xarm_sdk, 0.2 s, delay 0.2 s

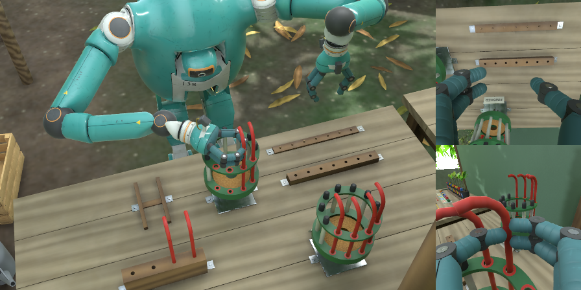R 574 7 273, 62 78 -9, 78 -63 0, 2, tips 0 -11 129, 12 8 130, -12 9 130. L 453 286 293, 0 0 -100, 9 100 0, 56, tips 0 37 146, 12 -36 146, -12 -36 147. Base. Camera 1363 -259 1273, -63 16 -76, 28 96 -4
right.set_servo_cartesian([573.7, 6.9, 273.4, -179.1, -84.9, 50.3])
right.set_gripper_position(14)
right.move_thumb(0.0, -10.5, 128.8)
right.move_index(11.5, 8.5, 130.3)
right.move_middle(-11.5, 8.7, 130.3)
left.set_servo_cartesian([452.6, 286.3, 292.9, -179.9, 0.3, 175.0])
left.set_gripper_position(378)
left.move_thumb(0.0, 37.3, 145.6)
left.move_index(11.5, -35.8, 146.2)
left.move_middle(-11.5, -36.0, 146.5)
base.move(0.0, 0.0, 0.0)

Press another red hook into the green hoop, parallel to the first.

right.set_servo_cartesian([572.8, 7.5, 268.9, -179.0, -84.9, 50.2])
right.set_gripper_position(0)
right.move_thumb(0.0, 9.3, 114.3)
right.move_index(11.5, -9.3, 118.9)
right.move_middle(-11.5, -10.2, 117.0)
left.set_servo_cartesian([452.5, 286.3, 292.1, -179.9, 0.2, 175.0])
left.set_gripper_position(381)
left.move_thumb(0.0, 37.6, 145.7)
left.move_index(11.5, -35.9, 146.2)
left.move_middle(-11.5, -36.2, 146.5)
